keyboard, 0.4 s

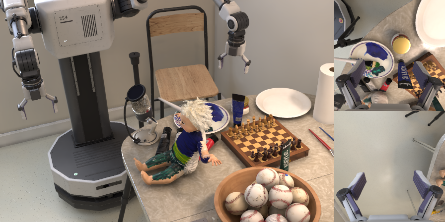R -495 922 1349, 0 100 0, 94 0 33, 96. L 230 975 1699, -5 100 1, 92 5 -39, 96. Camera 1171, -3 57 82, 100 5 0

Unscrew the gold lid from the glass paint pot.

L> d25 f53 s18 e14 l2
